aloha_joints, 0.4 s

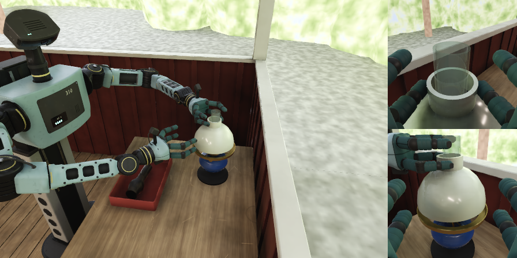R joints 90 37 -102 89 -125 -15 -56, 622 30 1081, 49 87 0, 87 -49 0, 90, tips 19 -53 131, 19 53 131, -19 53 131, -19 -53 131. L joints 66 55 -66 93 -108 5 -85, 688 167 1107, 82 -57 0, -57 -82 1, 78, tips 19 47 131, 19 -47 131, -19 -32 132, -19 32 132. Torso joints 666. Base. Camera 930 -636 1600, -31 78 -55, 93 37 0
[1.154, 0.952, -1.155, 1.626, -1.889, 0.080, -1.483, 0.70, 0.019, 0.047, 0.131, 0.019, -0.047, 0.131, -0.019, -0.032, 0.132, -0.019, 0.032, 0.132, 1.566, 0.649, -1.783, 1.556, -2.186, -0.263, -0.976, 0.81, 0.019, -0.053, 0.131, 0.019, 0.053, 0.131, -0.019, 0.053, 0.131, -0.019, -0.053, 0.131, 0.666, 0.000, 0.000, 0.000]

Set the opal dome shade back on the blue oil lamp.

[1.147, 0.952, -1.168, 1.621, -1.885, 0.060, -1.492, 0.69, 0.019, 0.047, 0.131, 0.019, -0.047, 0.131, -0.019, -0.021, 0.131, -0.019, 0.021, 0.130, 1.566, 0.650, -1.783, 1.557, -2.186, -0.263, -0.976, 0.81, 0.019, -0.053, 0.131, 0.019, 0.054, 0.131, -0.019, 0.053, 0.131, -0.019, -0.053, 0.131, 0.666, 0.000, 0.000, 0.000]
